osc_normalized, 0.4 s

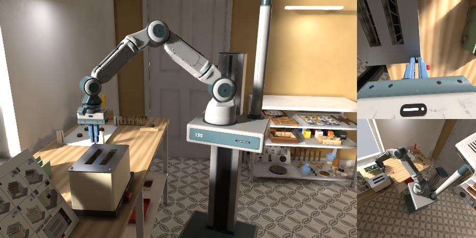R 448 -430 203, 0 0 -100, 32 -95 0, 8. Base. Camera 1325 303 623, -89 -36 -29, -38 92 1

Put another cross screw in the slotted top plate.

[0.009, -0.016, 0.027, 0.000, 0.000, 0.000, 1.00, 0.000, 0.000, 0.000]
